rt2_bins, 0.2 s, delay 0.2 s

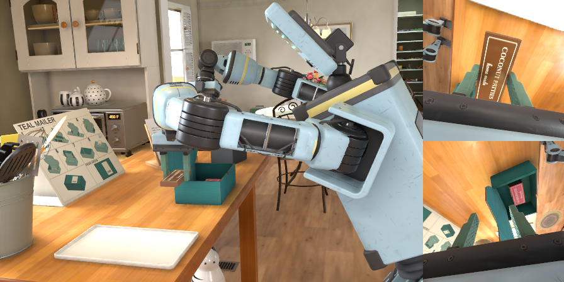R 629 -152 1147, -1 40 -91, -100 -2 0, 56. L 508 244 1036, 0 1 -100, 98 20 1, 49. Base. Camera -120 1285 1365, 44 -88 -19, -90 -43 -5

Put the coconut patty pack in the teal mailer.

0 128 128 128 128 128 128 126 121 91 130 128 128 128 172 128 128 128
